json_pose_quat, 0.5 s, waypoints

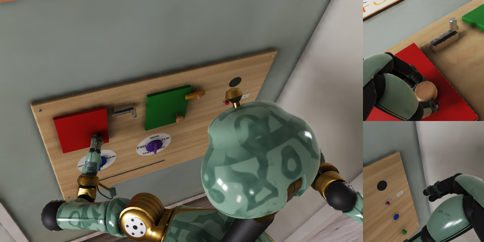R 370 -69 1201, 29 74 -61, 92 -40 -5, 81, tips 13 -10 103, 18 89 104, 3 90 105. L 323 452 959, 92 35 -15, -15 -2 -99, 10, tips 12 -27 103, 17 -49 104, 4 -51 103. Camera -184 92 1890, 60 13 -79, 36 -92 12
{"right": {"position": [0.370, -0.069, 1.201], "rotation": [0.259, -0.756, -0.484, -0.357], "gripper": 0.081, "thumb": [0.013, -0.010, 0.103], "index": [0.018, 0.089, 0.104], "middle": [0.003, 0.090, 0.105]}, "left": {"position": [0.323, 0.452, 0.959], "rotation": [0.543, -0.618, 0.439, -0.361], "gripper": 0.010, "thumb": [0.012, -0.027, 0.103], "index": [0.017, -0.049, 0.104], "middle": [0.004, -0.051, 0.103]}}

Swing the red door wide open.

{"right": {"position": [0.370, -0.070, 1.202]}, "left": {"position": [0.282, 0.436, 0.959], "rotation": [0.549, -0.668, 0.360, -0.350], "gripper": 0.000, "thumb": [0.015, -0.034, 0.101], "index": [0.018, -0.049, 0.104], "middle": [0.004, -0.052, 0.104]}}
